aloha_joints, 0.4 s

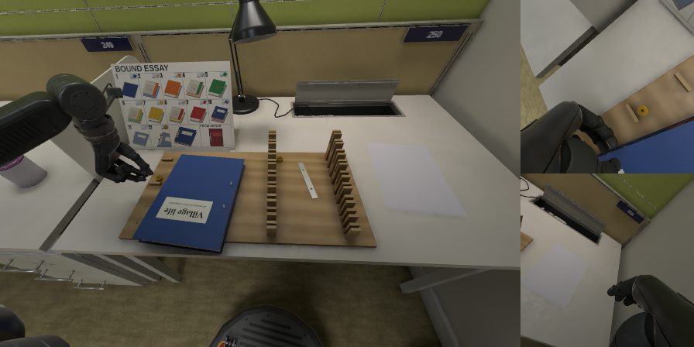R joints 36 105 18 98 105 -93 12, 369 -478 384, 0 0 -100, 100 0 0, 96, tips 15 -12 123, 21 106 124, 4 106 125, -13 107 122, -28 104 102. L joints 108 80 -91 105 92 -103 129, 419 419 114, 7 -53 -84, 25 -81 53, 11, tips 14 -34 125, 23 -59 126, 6 -60 125, -10 -40 66, -21 -39 60. Torso joints 173. Base. Head 13 40. Camera 162 19 499, 62 17 -76, 22 -98 -4
[1.879, 1.398, -1.584, 1.830, 1.603, -1.790, 2.246, 0.11, 0.014, -0.034, 0.125, 0.023, -0.059, 0.126, 0.006, -0.060, 0.125, -0.010, -0.040, 0.066, -0.021, -0.039, 0.060, 0.620, 1.825, 0.311, 1.713, 1.833, -1.631, 0.218, 1.00, 0.015, -0.012, 0.123, 0.021, 0.106, 0.124, 0.004, 0.106, 0.125, -0.013, 0.107, 0.122, -0.028, 0.104, 0.102, 0.173, 0.000, 0.000, 0.000, 0.222, 0.694]

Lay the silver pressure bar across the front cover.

[1.959, 1.343, -1.649, 1.859, 1.547, -1.875, 2.331, 0.11, 0.015, -0.034, 0.125, 0.023, -0.059, 0.126, 0.006, -0.060, 0.125, -0.010, -0.040, 0.066, -0.021, -0.039, 0.060, 0.621, 1.825, 0.311, 1.714, 1.833, -1.631, 0.218, 1.00, 0.015, -0.012, 0.123, 0.021, 0.106, 0.124, 0.004, 0.106, 0.125, -0.013, 0.107, 0.122, -0.028, 0.104, 0.102, 0.173, 0.000, 0.000, 0.000, 0.224, 0.694]
